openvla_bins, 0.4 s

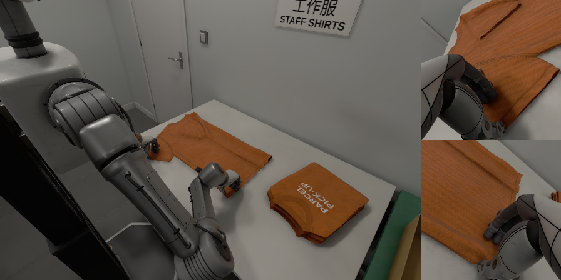R 81 226 952, 3 77 64, 72 -47 52, 33, tips 14 26 134, 25 75 135, 7 75 135, -12 76 131. L -323 79 1145, 2 77 63, -44 58 -69, 37, tips 14 -24 134, 24 -77 135, 7 -78 135, -11 -78 131. Base. Camera 792, -2 -78 -63

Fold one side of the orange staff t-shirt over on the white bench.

130 127 129 128 128 128 58 129 132 128 128 124 128 128 124 127 128 124 128 129 126 130 128 128 128 69 129 124 128 128 131 128 128 133 128 128 133 128 128 128 128
